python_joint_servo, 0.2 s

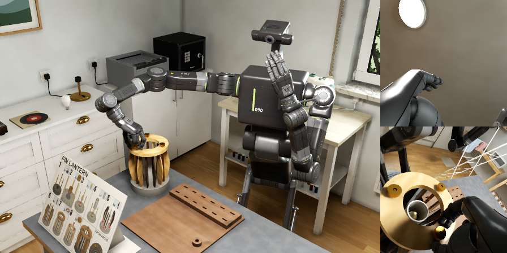R joints 106 65 -114 55 135 -100 -113, 420 -496 1081, 1 1 -100, -21 98 0, 32, tips 15 23 124, 23 70 125, 6 70 126, -10 41 66, -21 39 60. L joints 29 -2 -18 136 -60 25 -168, 222 38 1453, -58 -62 53, -65 -4 -76, 96, tips 15 12 123, 21 -106 124, 4 -106 125, -13 -107 122, -28 -104 102. Torso joints 381. Base. Camera 1668 295 1885, -83 -35 -44, -39 92 0
right.servo_j([1.849, 1.136, -1.994, 0.962, 2.362, -1.749, -1.964])
right.gripper.move(0.032)
right.move_thumb(0.015, 0.023, 0.124)
right.move_index(0.023, 0.070, 0.125)
right.move_middle(0.006, 0.070, 0.126)
right.move_ring(-0.010, 0.041, 0.066)
right.move_little(-0.021, 0.039, 0.060)
left.servo_j([0.499, -0.029, -0.307, 2.371, -1.049, 0.431, -2.925])
left.gripper.move(0.096)
left.move_thumb(0.015, 0.012, 0.123)
left.move_index(0.021, -0.106, 0.124)
left.move_middle(0.004, -0.106, 0.125)
left.move_ring(-0.013, -0.107, 0.122)
left.move_little(-0.028, -0.104, 0.102)
torso.move(0.381)
base.move(0.000, 0.000, 0.000)

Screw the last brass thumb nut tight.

right.servo_j([1.823, 1.079, -1.984, 0.899, 2.327, -1.840, -2.098])
right.gripper.move(0.023)
right.move_thumb(0.015, 0.028, 0.124)
right.move_index(0.023, 0.066, 0.125)
right.move_middle(0.006, 0.065, 0.126)
left.servo_j([0.500, -0.029, -0.310, 2.372, -1.051, 0.429, -2.925])
